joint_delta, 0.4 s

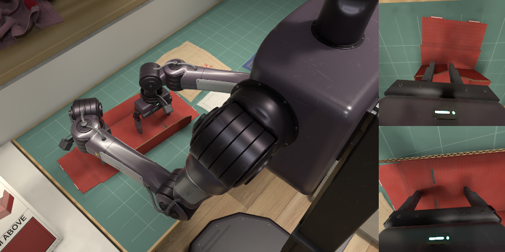R joints 21 -7 -24 64 -20 -85 51, 506 -6 15, 1 0 -100, 11 99 0, 110. L joints 15 0 7 77 -45 -93 -59, 512 214 42, 0 0 -100, 99 -11 0, 35. Torso joints 820. Base. Camera -75 503 979, 39 -47 -79, -74 -67 3

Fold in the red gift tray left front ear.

R495500502485501515499500 L502490458498517501526499 T499 B500500500
